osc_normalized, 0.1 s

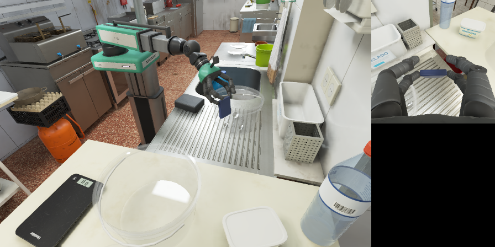R 400 746 278, 46 67 -59, 83 -56 0, 51, tips 18 -34 146, 18 33 146, -18 37 146, -18 -36 146. Camera 1086 838 676, -74 -29 -61, -32 95 -7

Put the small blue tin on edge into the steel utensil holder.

[0.034, 0.156, 0.045, 0.036, -0.027, -0.026, 0.19, 0.000, 0.000, 0.000, 0.000, 0.000, 0.000, 0.000, 0.000, 0.000, 0.000, 0.000, 0.000]
